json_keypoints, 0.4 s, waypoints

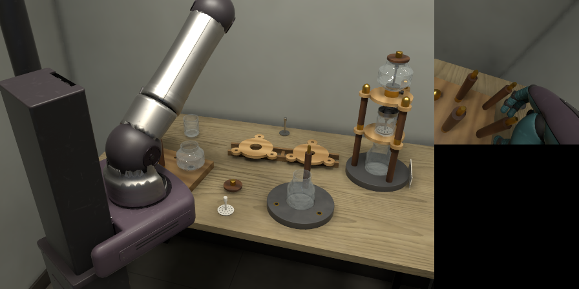R 381 411 145, 0 0 -100, -4 100 0, 38, tips 15 20 124, 24 73 126, 7 74 125, -10 40 66, -22 39 60. Base. Camera -327 -701 848, 56 64 -52, 74 -68 -3
{"arm": {"points": [380.6, 410.9, 265.0, 381.8, 382.2, 145.0, 379.5, 440.2, 145.1], "thumb": [14.8, 20.3, 124.2], "index": [23.9, 73.2, 125.5], "middle": [6.5, 73.7, 125.4], "ring": [-9.9, 40.2, 66.1], "little": [-21.7, 39.2, 59.7]}, "base": [0.0, 0.0, 0.000]}

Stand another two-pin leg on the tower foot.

{"arm": {"points": [380.5, 411.0, 265.1, 381.0, 401.3, 145.1, 380.2, 421.2, 145.1], "thumb": [14.9, 36.8, 124.3], "index": [24.1, 61.3, 125.7], "middle": [6.6, 56.8, 125.6], "ring": [-9.9, 40.2, 65.9], "little": [-21.4, 38.9, 59.4]}}
